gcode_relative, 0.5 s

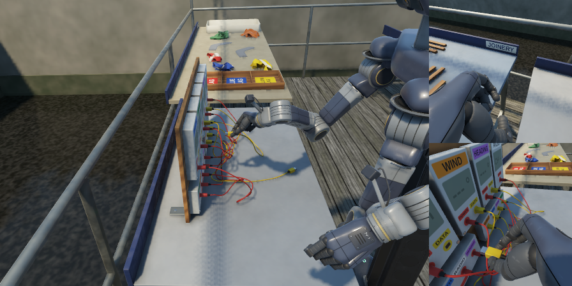R 577 -34 227, 65 12 -75, 22 -98 4, 5, tips 19 32 124, 16 58 126, 6 45 63, -10 43 56, -22 42 51. L 297 462 242, 49 -37 -79, -64 -77 -3, 15, tips 17 -26 106, 17 -68 108, 7 -44 74, -10 -40 66, -22 -39 60. Base. Camera 390 963 809, 22 -82 -53, -97 -24 -3

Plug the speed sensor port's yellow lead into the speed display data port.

T1 G91 G1 X56.0 Y12.6 Z-17.6 A0.1 B0.1 C-1.9 S0.0
T1 M100 (thumb) 0.8 7.6 -3.4
T1 M100 (index) 2.1 -7.1 -3.4
T2 G91 G1 X0.3 Y0.0 Z-0.1 A0.0 B0.0 C0.0 S15.0
